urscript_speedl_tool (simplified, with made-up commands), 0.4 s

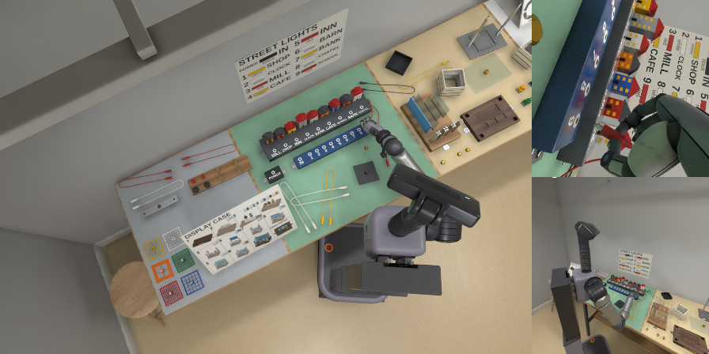R 312 1615 703, 12 56 82, -94 -21 28, 1, tips 15 29 90, 15 47 92, 5 38 52, -8 37 46. Base. Camera 1687, -9 96 27, 100 9 0

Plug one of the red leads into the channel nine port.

speedl(in_tool([0.006, 0.000, 0.007, -0.01, -0.05, -0.01]), a=5)
rq_move(255)
set_thumb([0.000, 0.000, 0.000])
set_index([0.000, 0.000, 0.000])
set_middle([0.000, 0.000, 0.000])
set_ring([0.000, 0.000, 0.000])
set_base([0.000, 0.000, 0.000])
